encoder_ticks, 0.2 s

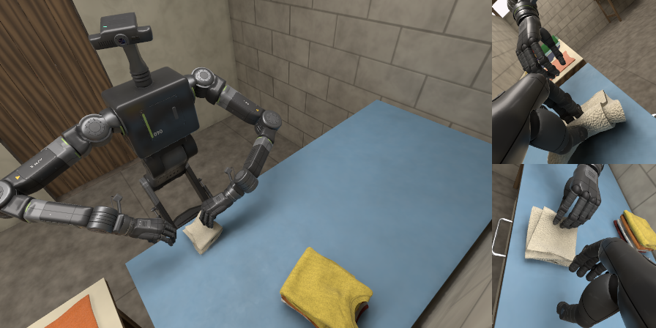R joints 44 81 -64 125 91 -38 -28, 335 -236 902, 4 8 -100, 47 88 9, 46, tips 15 16 124, 21 77 125, 4 77 125, -13 78 121, -27 80 109. L joints 55 29 -79 93 113 -43 -66, 357 -68 861, -9 -41 -91, 20 89 -42, 6, tips 16 -31 125, 23 -52 126, 4 -52 126, -13 -47 122, -27 -49 110. Torso joints 325. Base. Camera 956 -282 1712, -59 42 -69, 65 75 -9
2543,2966,1325,3474,3081,1615,1732,46,15,16,124,21,77,125,4,77,125,-13,78,121,-27,80,109,2677,2373,1144,3108,3329,1554,1294,6,16,-31,125,23,-52,126,4,-52,126,-13,-47,122,-27,-49,110,325,0,0,2048

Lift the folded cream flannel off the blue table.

2543,2966,1324,3474,3081,1615,1732,46,15,16,124,21,77,125,4,77,125,-13,78,121,-27,80,109,2693,2374,1141,3122,3321,1553,1325,0,16,-52,118,20,-40,121,4,-45,123,-13,-47,122,-27,-49,110,325,0,0,2048
